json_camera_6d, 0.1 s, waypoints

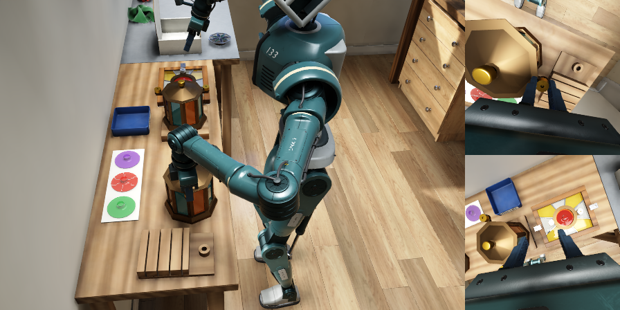R -168 -425 1563, -39 65 65, 5 -69 72, 60. L -125 109 1172, 0 72 70, 22 68 -70, 22. Base. Camera 1033, 0 -73 -69
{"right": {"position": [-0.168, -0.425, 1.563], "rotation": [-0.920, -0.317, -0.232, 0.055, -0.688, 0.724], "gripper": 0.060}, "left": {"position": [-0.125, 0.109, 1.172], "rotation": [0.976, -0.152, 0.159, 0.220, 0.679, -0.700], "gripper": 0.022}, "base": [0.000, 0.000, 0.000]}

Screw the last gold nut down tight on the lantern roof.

{"right": {"position": [-0.168, -0.424, 1.562], "rotation": [-0.920, -0.318, -0.230, 0.057, -0.688, 0.723], "gripper": 0.060}, "left": {"position": [-0.124, 0.110, 1.171], "rotation": [0.955, 0.216, -0.205, -0.297, 0.663, -0.687], "gripper": 0.016}, "base": [0.000, 0.000, 0.000]}
